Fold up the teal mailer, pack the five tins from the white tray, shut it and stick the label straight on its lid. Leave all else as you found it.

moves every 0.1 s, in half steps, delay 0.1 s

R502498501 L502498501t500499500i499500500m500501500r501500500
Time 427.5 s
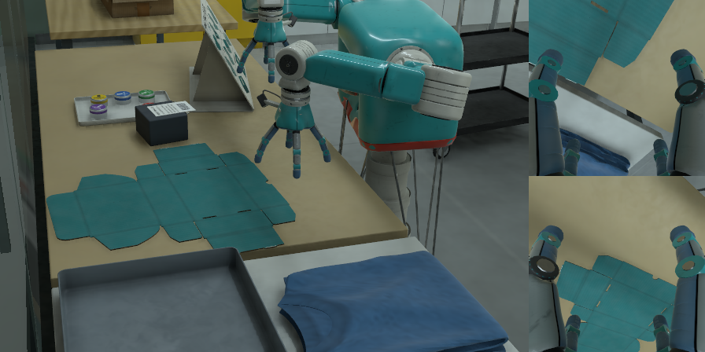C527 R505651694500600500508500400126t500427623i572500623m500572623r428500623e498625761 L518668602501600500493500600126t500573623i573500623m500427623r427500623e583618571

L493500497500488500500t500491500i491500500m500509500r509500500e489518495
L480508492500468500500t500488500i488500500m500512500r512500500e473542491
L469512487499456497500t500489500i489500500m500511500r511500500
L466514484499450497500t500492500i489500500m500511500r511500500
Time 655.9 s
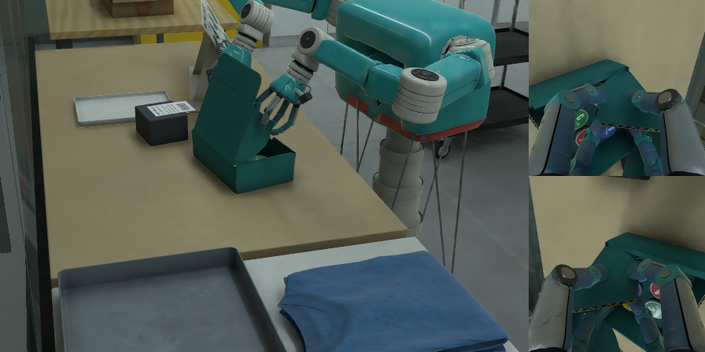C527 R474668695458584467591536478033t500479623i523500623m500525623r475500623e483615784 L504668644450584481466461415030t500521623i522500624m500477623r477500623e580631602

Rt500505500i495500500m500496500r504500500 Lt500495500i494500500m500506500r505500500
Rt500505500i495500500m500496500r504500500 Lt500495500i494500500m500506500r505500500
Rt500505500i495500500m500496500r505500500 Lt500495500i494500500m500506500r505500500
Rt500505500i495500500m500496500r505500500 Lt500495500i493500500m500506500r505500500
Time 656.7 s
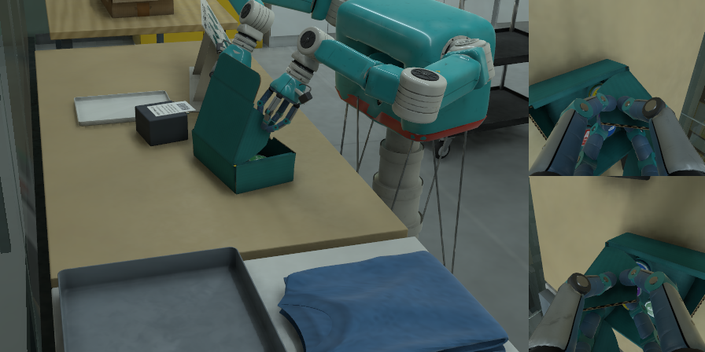C527 R474668695458584467591536478012t500490623i512500623m500516623r485500623e483614784 L504668644450584481466461415008t500510624i510500624m500488624r487500624e580631602

Rm500495500r505500500 Lt500495497i492500496m500508496r506500496
Rm500495500r504500500 Lt500496497
Rt500506497i491500495m500493496r508500496 Lt500496498i492500496m500508496r506500497
Rt500511493i484500490m500487491r515500490 Lt500495497i490500495m500510495r508500496
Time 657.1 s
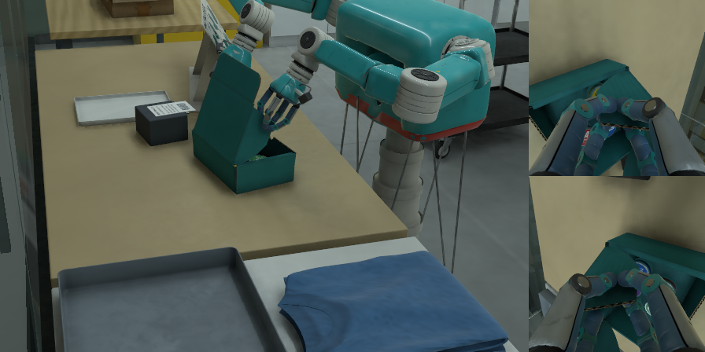C527 R474668695458584467591536478006t500491623i510500624m500511623r488500624e483614784 L504668644450584481466461415005t500508622i508500623m500490623r489500622e580631602

Rt500510494m500488492r514500491 Lt500493496i488500493m500511494r509500495
Rt500507496i489500493m500493495r510500494 L504496502500498500500i489500494
R503496497495510496500i488500493m500492495r510500494 L500496504506490502500t500494497
R507496492489524491500t500508496i487500493m500491495r512500493 L498496510513480505500i489500494
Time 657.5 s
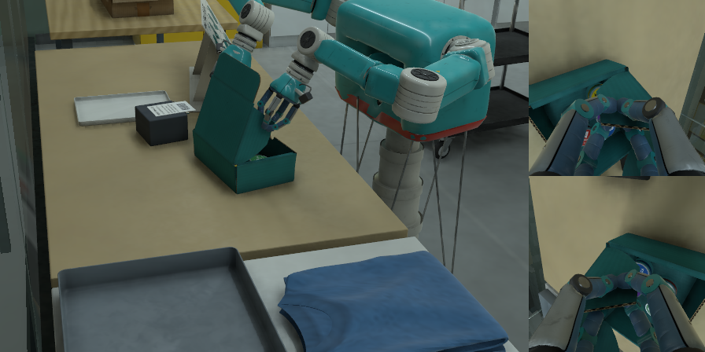C527 R474668695458584467590536477002t500493622i509500622m500509621r490500622e483615784 L504668644450584481467461414004t500508622i508500622m500491622r490500622e580631602

R511500489482530491500t500509495i486500492m500490494r513500492 L497498514517472507500
R515504491479528494500i484500491m500489494r514500492 L498500516516470509500
R520514499481520505500i485500492 L500502515514472512500
R523526507482510517500 L503506514511476515500m500510495r507500496e497512501
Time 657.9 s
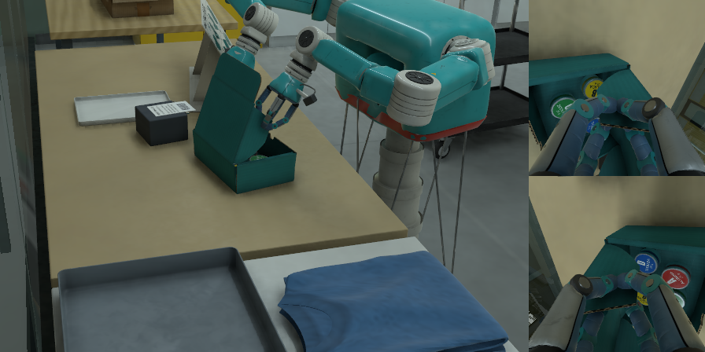C527 R476669693455582465585527455002t500493622i508500622m500509621r490500622e483617782 L504668647449584480487470406003t500508622i508500623m500491622r490500622e578633603

R525534512484502524500i486500492m500490494r513500493 L512514513502484520500i487500493m500511494r508500496e503514497
R522540515483498526500 L518522514492494525500t500493496i486500492m500512493r510500495
R520542515486496529500t500508495i487500492r512500493e494534498 L521528511488500525500i484500490m500514492r511500494
R519544512491494529500m500491495e495546496 L521530511487502527500r510501495e508516497
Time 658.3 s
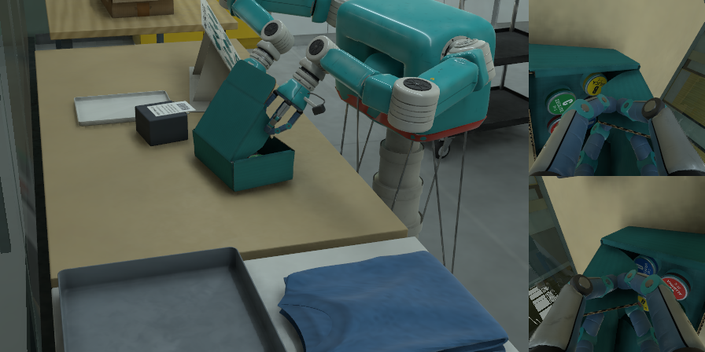C527 R481675696441568456579535450002t500494622i508500622m500509621r490500622e482622783 L506673649439575474501468405003t500507622i508500623m500491622r490500622e578636603

R514532508494496519500e496546498 L520530508485504526500i485501491m500513493e510536496
R507518505497498507500i486500492m500490494e497526501 L519530508482506523500m500512493r509501495e506544500
Rt500509495i485500491m500489494r513500493 L515524506488504514500e504530502
Rm500488493r514500492 Lt500496497i488501493m500509495r505501497
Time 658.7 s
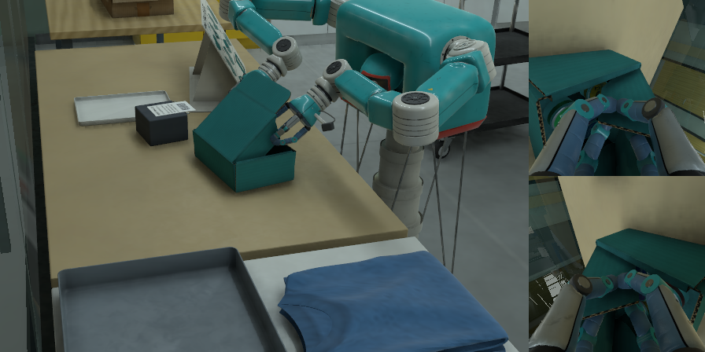C527 R483680696435558452575543450002t500494622i508500622m500509621r490500622e481629782 L510680651426560469504458410003t500507622i508500623m500491622r490500622e580644603

Ri484501490 L501498503499500502500t500497498i489501494m500508496r504501498
Rm500489493 Lt500496498i489501494r504501498
Ri485501491m500489494r513501493 Lt500495498i488501493m500509495r506501498
Li487501492m500510494r506501497
Li488501492r506501497
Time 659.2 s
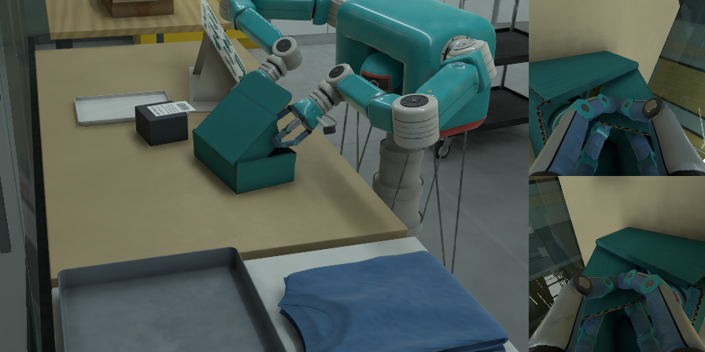C527 R483680697435558452575543450002t500494622i508500623m500509621r490500622e481629782 L510680651425558468505457410003t500508622i508500623m500491622r490500622e580645603

Rt500512492i480501486m500484490r518501488 Lt500497498i492501495m500506496r504501498
Rt500519487i471501477m500475482r527501480 Lt500499499i498500499m500501499r501500499
Rt500519486i470501475m500475480r528501478 Lt500501500i501500500m500499500r499500500
Ri470501475r528501479 Lt500503500i502500500m500498500r497500500
Ri470501475r527501479 Lt500504500i503500500m500497500r496500500
Ri470501475r527501479 Lt500506500i507500500m500494500r494500500
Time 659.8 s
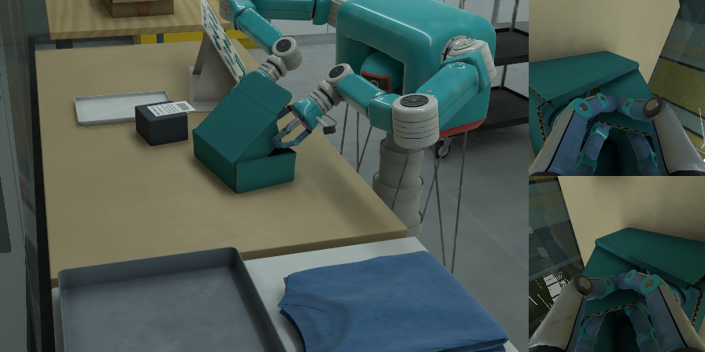C527 R483680697435558452575543450000t500495621i508500622m500508621r491500622e481629782 L510680651425558468505457410006t500509622i510500623m500490623r489500622e580645603

Lt500514501i516500500m500487501r486500501
Lt500512501i517500499r490500501
Li515500499r493500501
Li510500499r496500501
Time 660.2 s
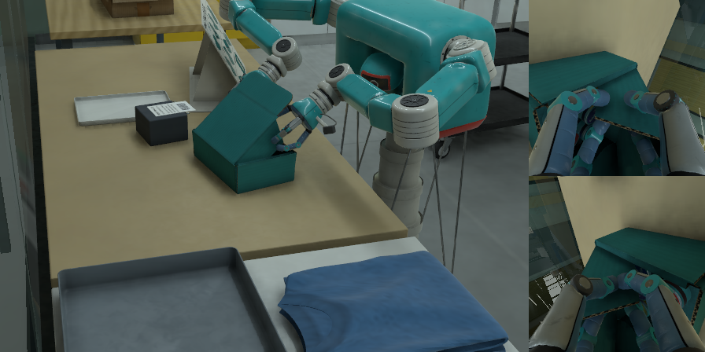C527 R483681697435559452575543450000t500495621i508500622m500508621r491500621e481629782 L510680651425559468505457410028t500522623i522500623m500480623r479500622e580645603

L509488504i501500501m500498500
L537466511500502500500i496500501r497500501
Ri470501475r527501480 L557452504502508496500
Ri470501475r527501480 L557464471505518489500i496500500r498500500
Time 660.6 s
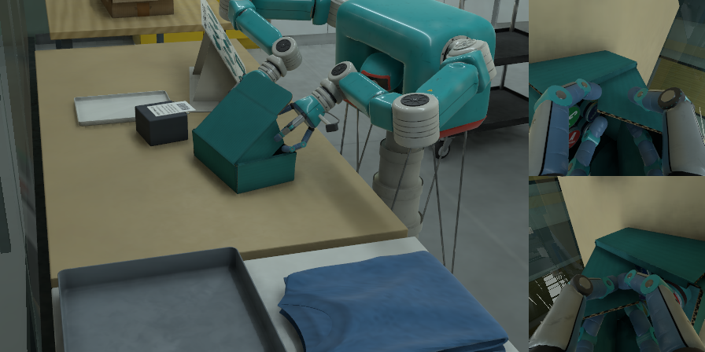C527 R483680697435559452575543450000t500495621i508500622m500508621r491500621e481629782 L513678652425559469504457410035t500524623i529500623m500476623r476500623e580644602

Ri470501474r527501479 L547480437508526481500r498500500e625444437
Ri470501475m500476481r527501480 L540488417512530477500e650436445
Ri470501474r527501479e499502502 L529484419512536475500r500500499e644432464
Ri470501474r527502479 L503464430512542477500r501500500
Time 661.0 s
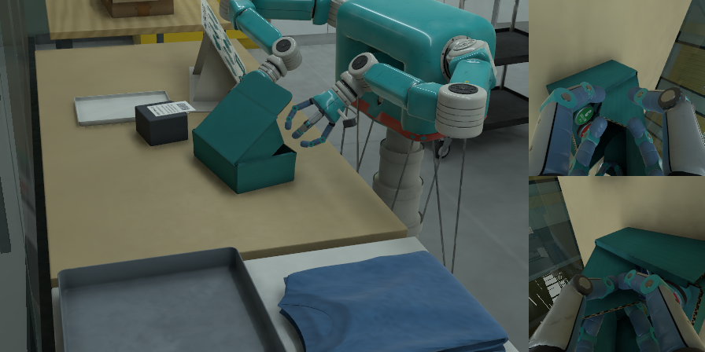C527 R483680697435559452575543450000t500495621i508500622m500508621r491500621e481629782 L524673641429569485484463409035t500524623i525500623m500476623r474500624e603633591

Ri470501474r526502480 L479442440511546479500
Ri470502474r527502480 L469434444514548477500r501500500
Ri470502474r526502480 L467434448514548477500
Ri470502474r526502480 L481454468510534487500
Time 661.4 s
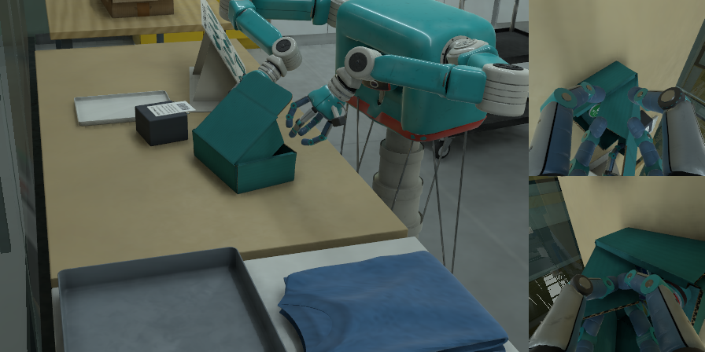C527 R483680697435559452575543450000t500495621i508500622m500508621r491500622e481629782 L521663628441580512451476416035t500524623i525500623m500476623r475500623e618622590

Ri470502474r526502480 L495480491504516495500
Ri470502474r526502480 L502494501
Ri470502474r526502480
Ri470502474r526502480
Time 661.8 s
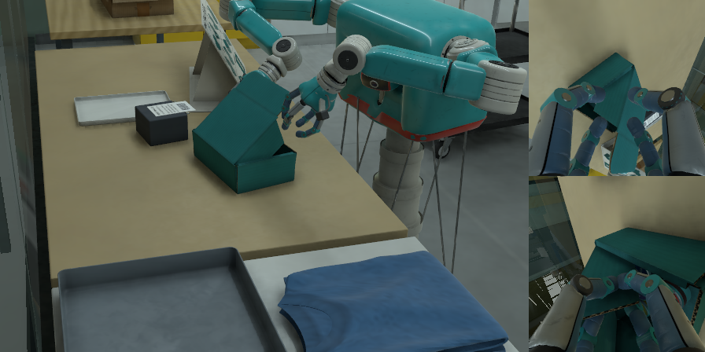C527 R483681697435559452575543450000t500495621i508500622m500508621r491500621e481629782 L518658624448582525437483424035t500524623i525500623m500476623r475500623e615621590

Ri470502474r526502480
Ri470502473r526502480 L484494508501508503500t500507500i506500500m500493500r494500500
Ri470502473r526502480 L440488521503526508500t500515500i515500500m500485500r485500500
Ri470502473r526502480 L402482533507540509500t500522500i522500500m500478500r478500500
Ri470502473r526502480 L388482543509540510500t500525500i526500500m500474500r473500500
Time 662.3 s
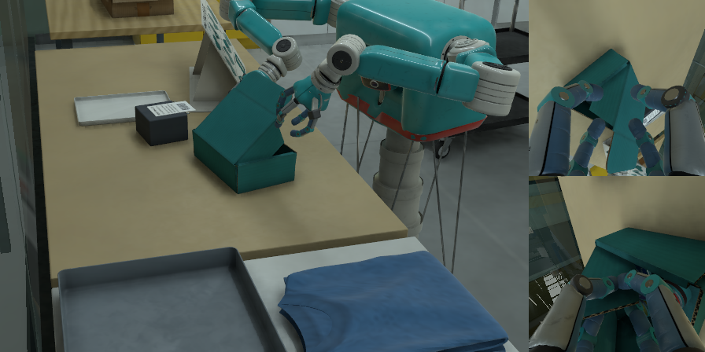C527 R483680697435559452575543450000t500495621i508500622m500508621r491500622e481629782 L513657626449580530431482430048t500531623i530500623m500470624r470500623e609623591

Ri470502474r526502481 L391488550513528505500t500525500i528500500m500472500r472500500
Ri470502474r526502481 L396498559520510499500t500520499i522500499m500478499r479500499
Ri470502474r526502481 L400506565525496493500t500511499i513500499
Ri469502473r526502480 L402510566525492491500t500505499
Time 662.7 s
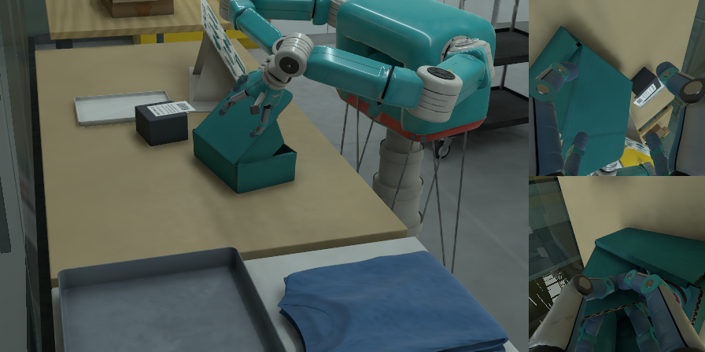C527 R483681697435559452575543450000t500495621i508500622m500508621r491500622e481629782 L489655636454574549419487444108t500561624i561500624m500439624r439500624e583629600

Ri469502473r526503480 L406510567525490491500t500502500
Ri469502473r526503480 L416516567521492491500
Ri469502473r526503480 L436524567513494495500r499500500
Ri469502473r526503481 L459534563507496499500
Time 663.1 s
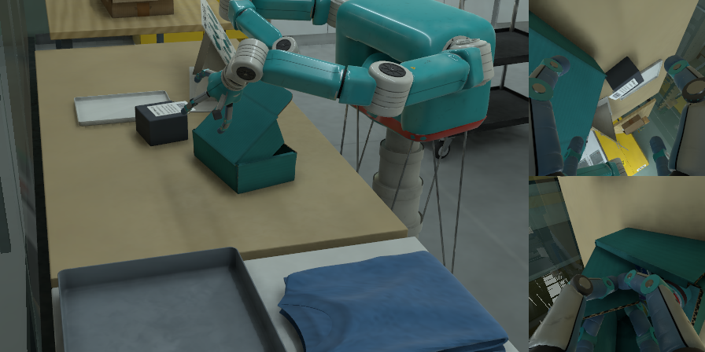C527 R483680697435559452575543450000t500495621i508500622m500508621r491500622e481629782 L469658651457568559421503438119t500566623i566500623m500434623r435500623e563632617

Rt500518487i469502473r526503481 L481542553
Ri469502473r526503481 L497548529
Ri469502473r526503481 L504548510
Ri469503473r526503481 L506546500
